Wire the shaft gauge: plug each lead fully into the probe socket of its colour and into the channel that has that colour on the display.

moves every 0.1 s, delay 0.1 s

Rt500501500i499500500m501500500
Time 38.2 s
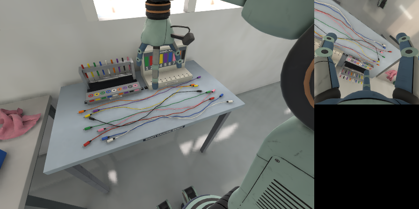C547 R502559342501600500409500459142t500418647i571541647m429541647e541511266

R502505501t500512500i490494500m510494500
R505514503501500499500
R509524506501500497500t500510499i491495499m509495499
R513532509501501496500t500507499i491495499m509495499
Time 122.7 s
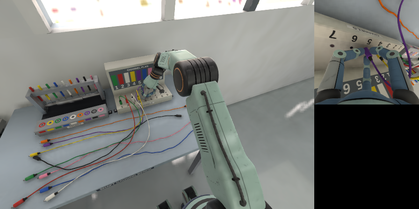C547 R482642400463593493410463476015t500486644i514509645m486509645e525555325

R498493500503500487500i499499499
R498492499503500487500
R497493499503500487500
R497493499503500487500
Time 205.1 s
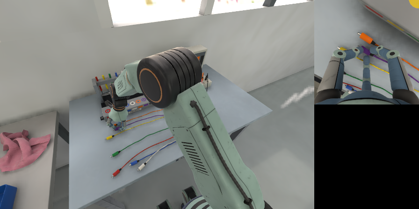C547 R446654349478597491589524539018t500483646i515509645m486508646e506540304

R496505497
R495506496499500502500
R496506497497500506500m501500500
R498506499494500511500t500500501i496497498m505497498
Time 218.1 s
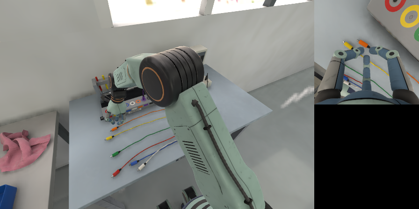C547 R445645351477596485580527553017t500483646i515508646m486508645e507540304

hold
hold
R496508496501497499500
R492516493501495498500
R492519493502496497500
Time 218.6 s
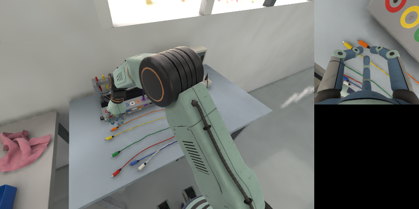C547 R444647350479597485579526556020t500482646i515509646m484509647e505541304

R494517495502499497500
R497514497
R498511499
R497507498
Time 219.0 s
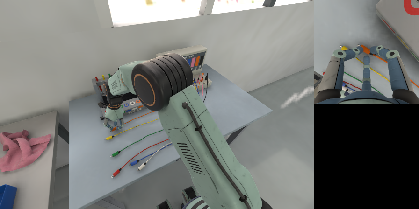C547 R442654349482597487579522558019t500483646i515509646m484509647e502544305

R496507497t500499501
R495507497498500502500
R496508497496500505500t500497502m501499499
R499507499493500509500t500501499i496498498m505497497
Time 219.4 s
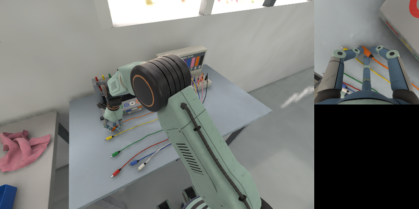C547 R440655348479597484578526557019t500483646i515509646m484509647e502545306

R501507500490500512500t500502499i493496497m508495496
R502507501489500514500m507496497
R502506502489500516500i497498498m505497498
R502505502489500516500t500502500i497498499
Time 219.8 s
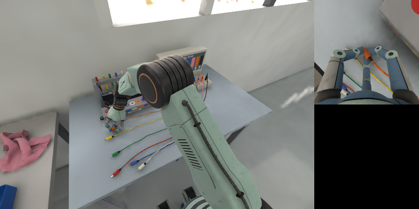C547 R440656347462588471571548552013t500484644i512507645m487507645e506548311

R502504502489500515500t500504499i496498498m506497498
R500503501493500509500t500506498i494498498
Rt500507497i493498497m507497497
R499502500500500501500
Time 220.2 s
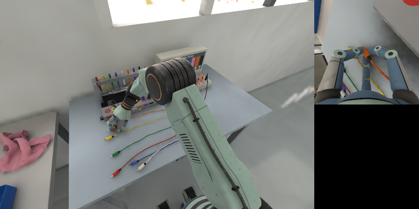C547 R440656347448576461561565545012t500484645i512506645m488505645e508552316

R499502500
hold
R499500500t500508497i491496496m509497496
R500492501501500498500t500510495i489495494m512495494
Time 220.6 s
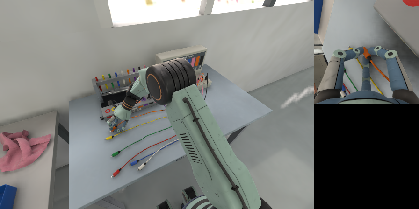C547 R441656348447576461561565545012t500485645i512506645m488505645e509552316

R502482503503500496500t500511495i488494493m513494493
R505473506505499493500t500511494i487493492m514492492
R509469509507499490500t500511494i486492491m515491491
R513472512509499488500t500512494i485492491
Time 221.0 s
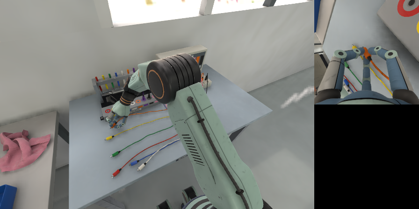C547 R443646350456583467567556550011t500486644i512506644m488506645e510545311

R515479514510498487500t500513493i484491490m516490490
R516485516510498486500
R518488516511498485500
R518490516511498486500
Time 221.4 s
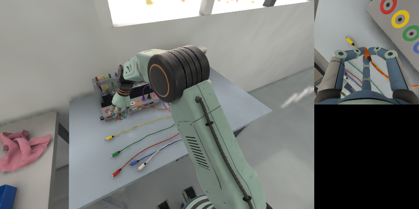C547 R451639357475595480574532559010t500486644i512505644m488506645e511540307

R518491516511498486500
R518491517511499486500
R518492516512499486500
R518494517512498486500
